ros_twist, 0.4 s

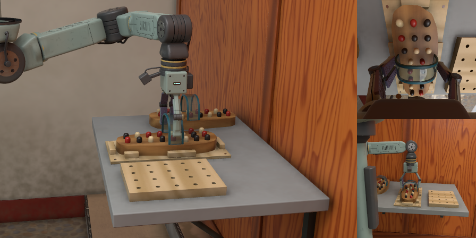R 672 -180 66, 1 -1 -100, 6 -100 1, 94. Camera 483 -1427 465, 15 95 -29, 99 -15 3

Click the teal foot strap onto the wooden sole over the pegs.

twist: {linear: {x: 0.000, y: 0.001, z: 0.015}, angular: {x: 0.00, y: 0.00, z: 0.00}}
gripper: {position: 0.085}
